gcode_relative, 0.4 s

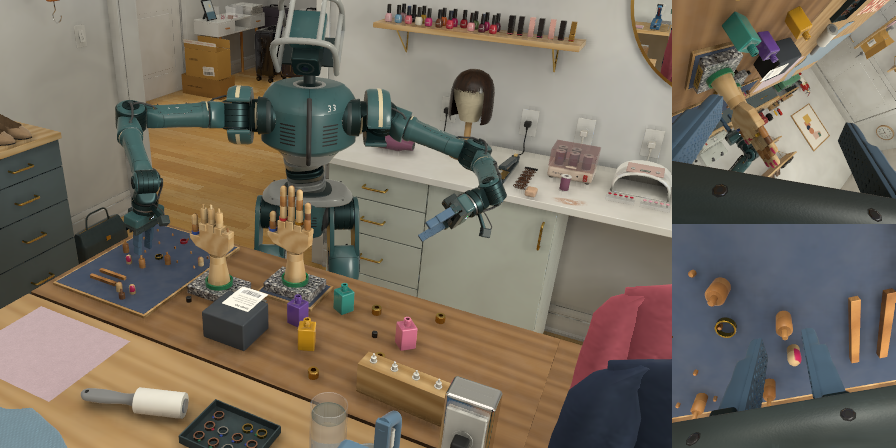R 408 -458 79, -9 -15 -98, 87 -49 0, 31. L 546 304 212, 37 -85 -38, 72 0 70, 100. Base. Camera 2016 -13 960, -89 5 -45, 4 100 3

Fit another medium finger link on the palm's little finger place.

T1 G91 G1 X-2.0 Y-2.6 Z-17.5 A0.0 B0.0 C0.0 S27.9
